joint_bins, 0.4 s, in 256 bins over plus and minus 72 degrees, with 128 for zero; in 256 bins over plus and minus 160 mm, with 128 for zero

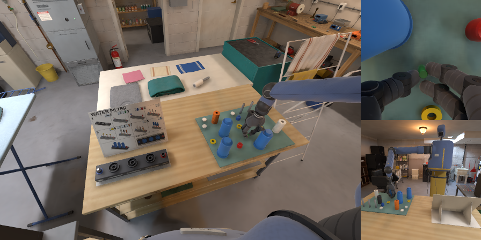R joints 88 63 -122 92 -56 -3 34, 677 -580 43, 0 0 -100, 9 100 0, 2, tips 0 -12 177, 15 16 179, -15 9 177. Torso joints 907. Head -9 48. Camera 134 -23 881, 66 -10 -74, -16 -99 -1

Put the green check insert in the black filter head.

133 130 128 132 123 128 130 0 128 127 128 128 127 127 128 128 128 127 128 128
